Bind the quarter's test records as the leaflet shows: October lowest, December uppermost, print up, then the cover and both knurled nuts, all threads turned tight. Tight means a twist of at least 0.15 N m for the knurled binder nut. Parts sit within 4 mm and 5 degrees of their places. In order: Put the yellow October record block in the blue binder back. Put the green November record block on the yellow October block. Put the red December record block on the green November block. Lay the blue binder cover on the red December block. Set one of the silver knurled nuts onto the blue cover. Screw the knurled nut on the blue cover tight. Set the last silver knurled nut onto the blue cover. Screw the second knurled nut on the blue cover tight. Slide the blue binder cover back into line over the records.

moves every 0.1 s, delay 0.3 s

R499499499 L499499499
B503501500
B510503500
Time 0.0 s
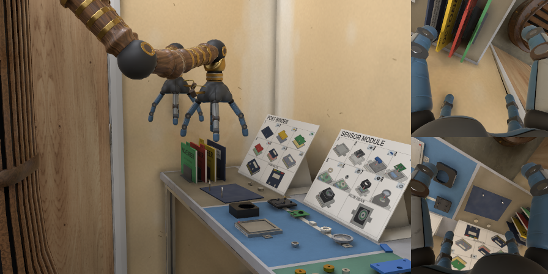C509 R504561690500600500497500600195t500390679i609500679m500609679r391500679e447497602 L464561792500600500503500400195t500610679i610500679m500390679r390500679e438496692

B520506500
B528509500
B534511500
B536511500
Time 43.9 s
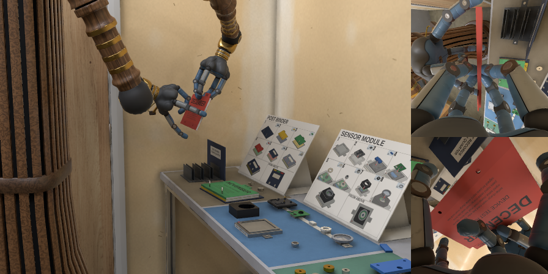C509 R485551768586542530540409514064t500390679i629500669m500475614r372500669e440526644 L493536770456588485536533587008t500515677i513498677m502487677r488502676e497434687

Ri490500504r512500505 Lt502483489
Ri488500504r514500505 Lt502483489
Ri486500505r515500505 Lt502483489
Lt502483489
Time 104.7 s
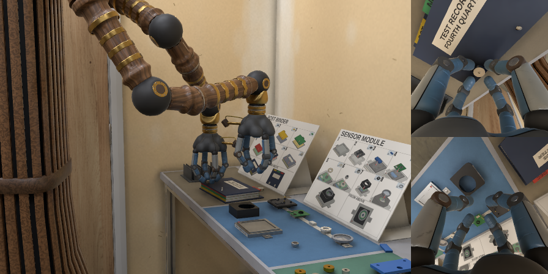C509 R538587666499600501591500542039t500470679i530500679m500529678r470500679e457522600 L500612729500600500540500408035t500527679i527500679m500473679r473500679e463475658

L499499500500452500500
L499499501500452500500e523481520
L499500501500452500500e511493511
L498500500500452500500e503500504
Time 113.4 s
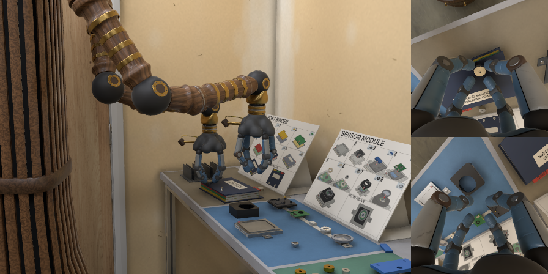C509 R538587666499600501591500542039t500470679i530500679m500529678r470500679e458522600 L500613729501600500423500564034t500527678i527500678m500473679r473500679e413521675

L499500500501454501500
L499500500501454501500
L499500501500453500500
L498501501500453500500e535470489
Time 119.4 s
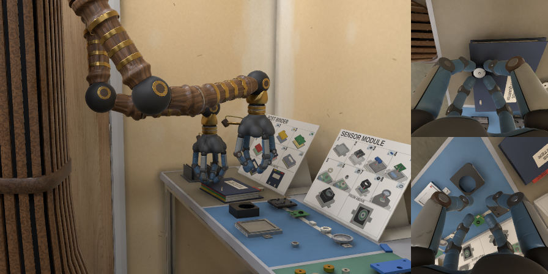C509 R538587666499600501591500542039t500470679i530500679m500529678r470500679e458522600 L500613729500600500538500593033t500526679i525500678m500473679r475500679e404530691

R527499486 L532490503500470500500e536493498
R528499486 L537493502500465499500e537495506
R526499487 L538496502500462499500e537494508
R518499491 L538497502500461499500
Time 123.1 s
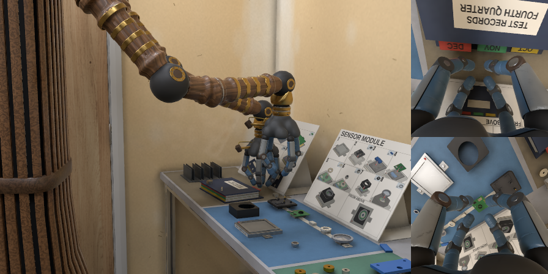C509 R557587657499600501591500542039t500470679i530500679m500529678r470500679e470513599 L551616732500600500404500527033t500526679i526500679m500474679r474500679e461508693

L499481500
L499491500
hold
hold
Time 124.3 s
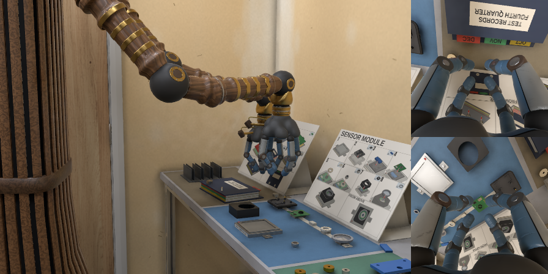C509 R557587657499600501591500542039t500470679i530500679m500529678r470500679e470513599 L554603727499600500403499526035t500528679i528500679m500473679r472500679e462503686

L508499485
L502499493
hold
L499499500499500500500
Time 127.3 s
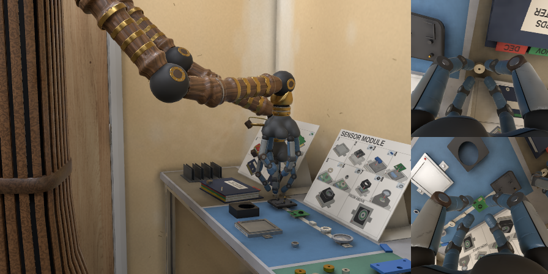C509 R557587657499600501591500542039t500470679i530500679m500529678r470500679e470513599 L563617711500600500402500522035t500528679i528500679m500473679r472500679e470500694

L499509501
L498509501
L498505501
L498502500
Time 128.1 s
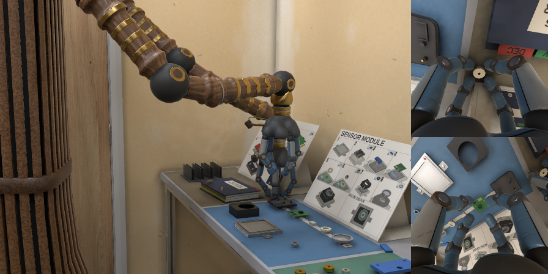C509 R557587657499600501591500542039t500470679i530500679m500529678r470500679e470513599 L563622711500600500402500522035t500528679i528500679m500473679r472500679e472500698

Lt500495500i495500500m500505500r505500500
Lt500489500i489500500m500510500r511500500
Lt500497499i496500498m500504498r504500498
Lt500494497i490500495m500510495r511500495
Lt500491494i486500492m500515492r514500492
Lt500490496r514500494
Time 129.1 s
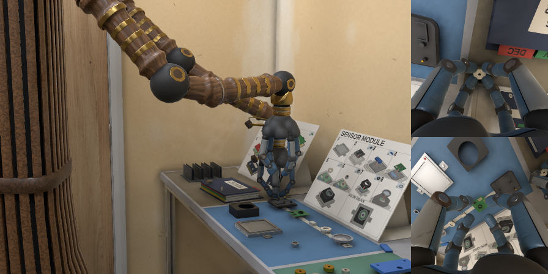C509 R557587657499600501591500542039t500470679i530500679m500529678r470500679e470513599 L563623711500600500402500522018t500519677i519500677m500481677r481501677e472500699

hold
L498497501
L498493501
L498485500
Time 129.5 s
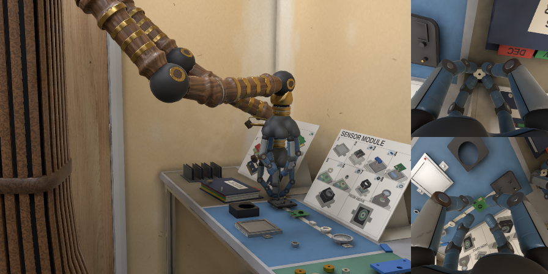C509 R557587657499600501591500542039t500470679i530500679m500529678r470500679e470513599 L563623711500600500402500522018t500519678i519499677m499481678r481501678e472500699

L498476500500499500500
L495469501500494500500
L492467502500487500500e493494477
L488470503500477500500e493492477
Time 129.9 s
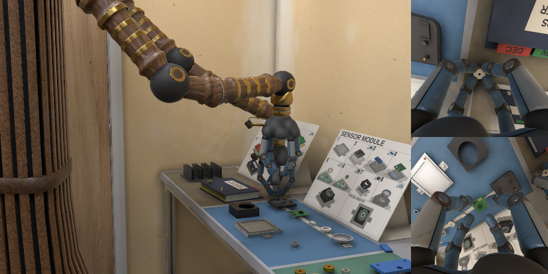C509 R557587657499600501591500542039t500470679i530500679m500529678r470500679e470513599 L563620711500600500402500522018t500519678i519500677m500481678r481500678e471500696

L483477505500467500500e493493480
L480483506500460501500e493493482
L479488506500457501500e494493483
L478491505500455501500e495491483
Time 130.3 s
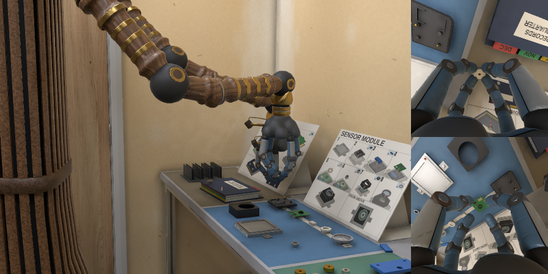C509 R557587657499600501591500542039t500470679i530500679m500529678r470500679e470513599 L560607712501600500400501502018t500519678i519500677m500481678r481500678e465499684

L478492503500455501500e496489484
L478493502500455501500i488502494m502513494r513498493e497488484
L478494501501455501500e498487484
L478496500500455501500e498487485
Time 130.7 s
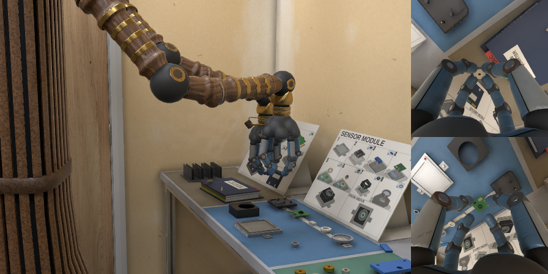C509 R557587657499600501591500542039t500470679i530500679m500529678r470500679e470513599 L552601714501600500418501442018t500519678i519500677m500481678r481500678e460496674

L478497499500455501500e499486486
L478498498500455501500e499485487
L479498497500455501500e500484487
L479500496501455501500e501483487
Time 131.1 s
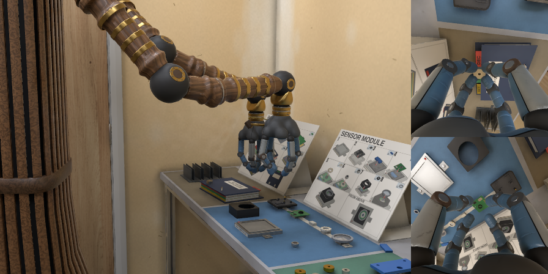C509 R557587657499600501591500542039t500470679i530500679m500529678r470500679e470513599 L543599714501600500474500404018t500519678i519500678m501481678r481500678e457491665

L478501496501455501500e501483488
L478501495500456500500m500513493r512500494e501483489
L478502494500456500500
L479503494500455501500
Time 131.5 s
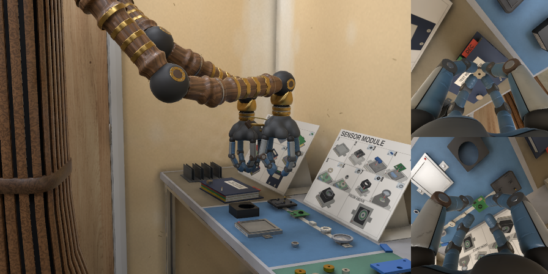C509 R557587657499600501591500542039t500470679i530500679m500529678r470500679e470513599 L534598713500600500541500409018t500519678i520500678m501481678r481500678e456484658

L479504494500455501500
L479505493500455500500
L478505493500455500500
L479505493500458501500e507482496
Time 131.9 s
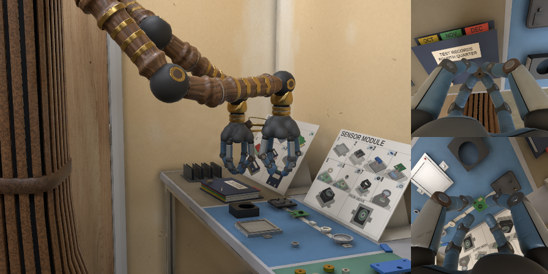C509 R557587657499600501591500542039t500470679i530500679m500529678r470500679e470513599 L525600710500600500589500455018t500519678i519500678m500481678r481500678e455476652

L482505494500462501500e508483498
L486504495500470501500e507488500
L489503498500480501500e505493501
L494501499500489500500e504496501
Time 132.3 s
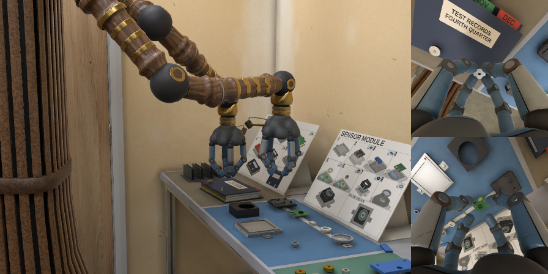C509 R557587657499600501591500542039t500470679i530500679m500529678r470500679e470513599 L516602706500600500598500520018t500519678i519500678m500481678r481500678e456468649

L497500501e504499502
hold
hold
hold
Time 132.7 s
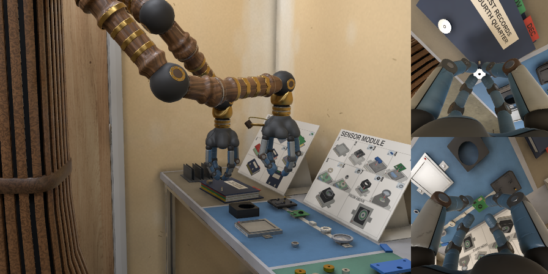C509 R557587657499600501591500542039t500470679i530500679m500529678r470500679e470513599 L512604705500600500586500552018t500519678i519500678m500481678r481500678e457464648

hold
L499502501
L499505501
L499508501501499500500
L499510502
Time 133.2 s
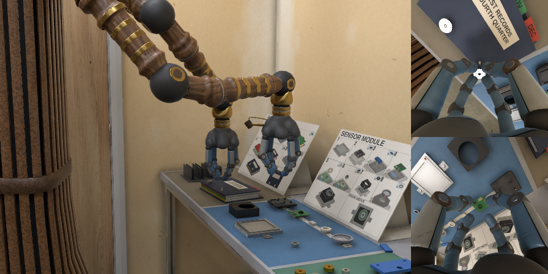C509 R557587657499600501591500542039t500470679i530500679m500529678r470500679e470513599 L511604705500600500586500552018t500519678i519500678m500481678r481500678e458464648

L499511501
L499509501
L499507501
L499506501
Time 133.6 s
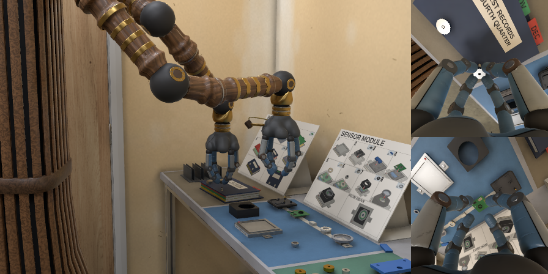C509 R557587657499600501591500542039t500470679i530500679m500529678r470500679e470513599 L512607705500600501585500552018t500519678i519500678m500481678r481500678e458466649

L499504501
L499502501
hold
hold
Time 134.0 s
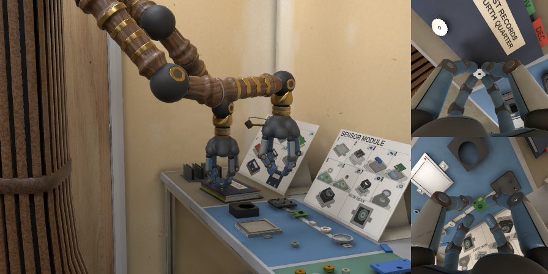C509 R557587657499600501591500542039t500470679i530500679m500529678r470500679e470513599 L512612705499600501585500553018t500519678i519500678m500481678r481500678e458469651

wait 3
L500500501
hold
L499499501
hold
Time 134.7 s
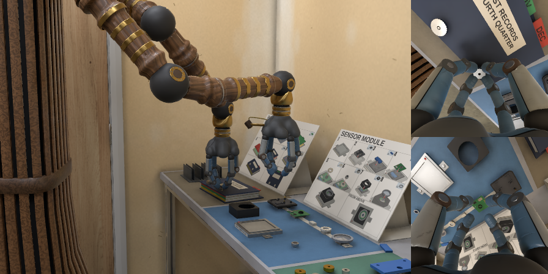C509 R557587657499600501591500542039t500470679i530500679m500529678r470500679e470513599 L512612705500600501585500553018t500519678i519500678m500481678r481500678e458470651

hold
L499502501t500491495i486500492m500515491r514500492
L499504501t500490495i485500492m500516491r515500492
L499504501500501500500
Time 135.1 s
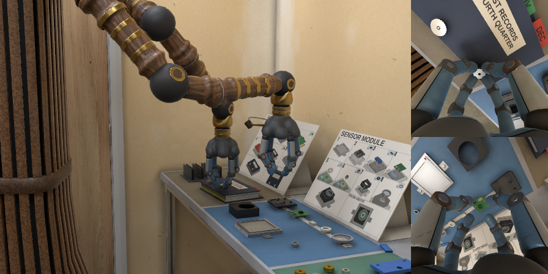C509 R557587657499600501591500542039t500470679i530500679m500529678r470500679e470513599 L512612705500600501585500553018t500519678i519500678m500481678r481500678e458470651

L499502501500505500500i485501492
L499501501500522499500
L499500501500540499500
L499500501500547500500
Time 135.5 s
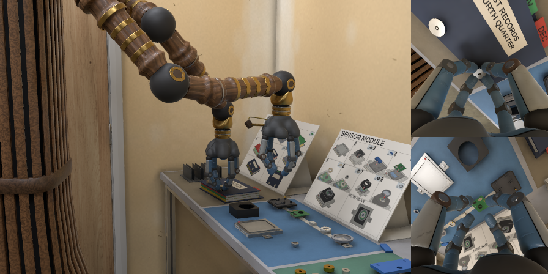C509 R557587657499600501591500542039t500470679i530500679m500529678r470500679e470513599 L512613705499600501585500552018t500519678i519500677m500482678r481501678e458471652

L499500501499549500500
L499500501499549500500
L499500501500548500500
L499500501500548500500
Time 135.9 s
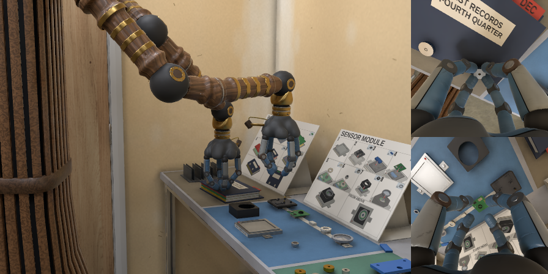C509 R557587657499600501591500542039t500470679i530500679m500529678r470500679e470513599 L512614705500600501600500505018t500519678i519500677m499482678r481501678e451478650

L499500501500549500500
L499500501499549499500i486503492m502516491r515498492
L499500501499548499500
L499500501500548500500
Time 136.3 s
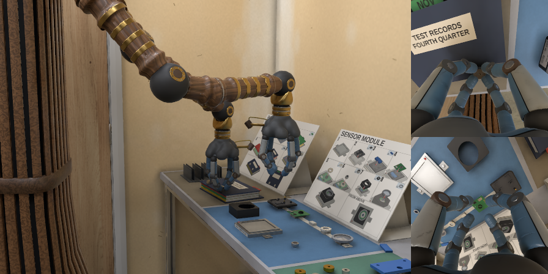C509 R557587657499600501591500542039t500470679i530500679m500529678r470500679e470513599 L512614705500600501583501444018t500519678i519499677m499482678r481501678e440488651

L499500501500549500500
L499500501499549500500
L499500501499548500500
L499500501499548500500e486524522
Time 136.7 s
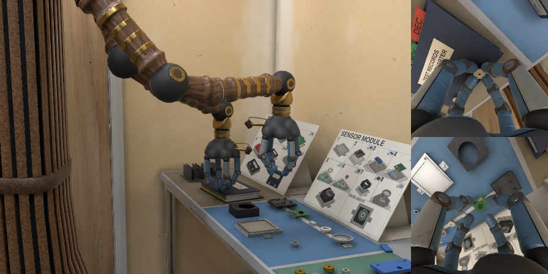C509 R557587657499600501591500542039t500470679i530500679m500529678r470500679e470513599 L512614705500600501514501401018t500519678i519500677m500482678r481501678e429500656

L499500501499548500500
L499500501499548500500
L499500501499548500500
L499500501499549500500
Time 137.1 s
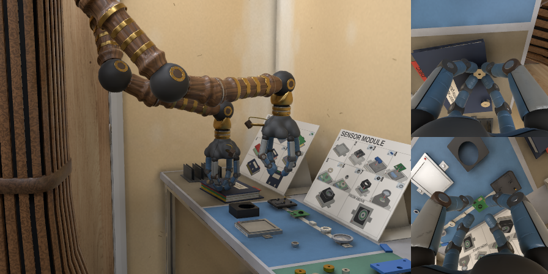C509 R557587657499600501591500542039t500470679i530500679m500529678r470500679e470513599 L512614705500600500443500418018t500519678i519500677m500482678r481501678e420512664

L499500501500549499500
L499500501499548499500
L499500501499548500500e495517535
L499500501499548500500
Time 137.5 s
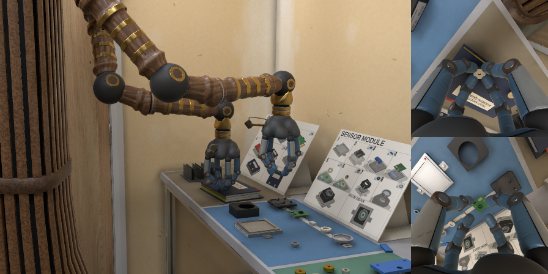C509 R557587657499600501591500542039t500470679i530500679m500529678r470500679e470513599 L512614705499600500403499477018t500519678i519500677m500482678r481501678e413522677

L499500501499548500500
L498500501499548500500e500512536
L498500501499549500500
L499500501499549500500
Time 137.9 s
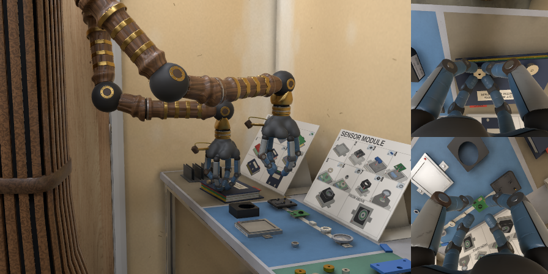C509 R557587657499600501591500542039t500470679i530500679m500529678r470500679e470513599 L512614705500600500413500549018t500519678i519500677m500482678r481501678e409531693

L499500501499548500500e504505523
L498500501499548500500
L499500501500548500500e503502512
L499500501500548500500
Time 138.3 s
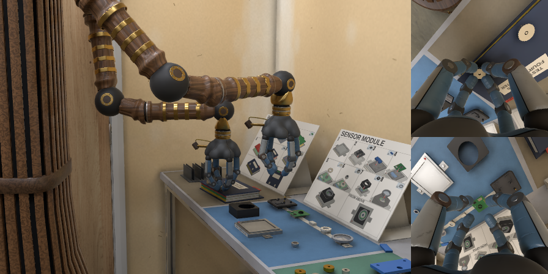C509 R557587657499600501591500542039t500470679i530500679m500529678r470500679e470513599 L512614705499600501469499595018t500519678i519500677m500482678r482501678e408536710

L499500501499548500500e502501506
L499500502499548500500
L499500502499545500500
L499500501500528499500
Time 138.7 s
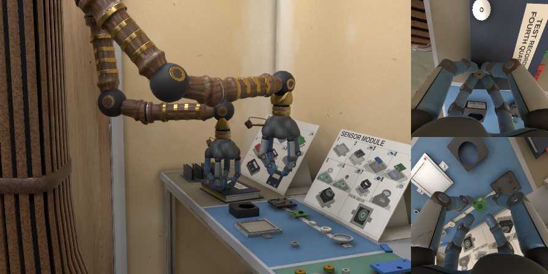C509 R557587657499600501591500542039t500470679i530500679m500529678r470500679e470513599 L512614705499600501541499591018t500519678i519500677m500482678r482501678e409537718

L499500501500509499500
hold
hold
L499499500500500500500
